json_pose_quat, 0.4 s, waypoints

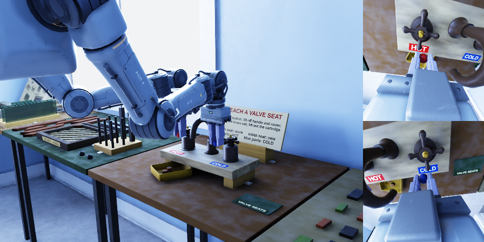R 585 -101 150, 5 1 -100, 1 -100 -1, 21. L 584 80 150, 4 -1 -100, 0 -100 1, 21. Base. Camera -298 -852 496, 67 70 -23, 72 -70 -4
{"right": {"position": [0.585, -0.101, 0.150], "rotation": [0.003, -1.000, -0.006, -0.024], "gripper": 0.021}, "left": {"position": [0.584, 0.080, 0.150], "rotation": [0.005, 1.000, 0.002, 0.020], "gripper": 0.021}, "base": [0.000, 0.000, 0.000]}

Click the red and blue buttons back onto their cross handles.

{"right": {"position": [0.618, -0.109, 0.188], "rotation": [0.008, -0.997, -0.006, -0.077], "gripper": 0.010}, "left": {"position": [0.617, 0.088, 0.186], "rotation": [0.011, 0.997, 0.003, 0.074], "gripper": 0.010}}
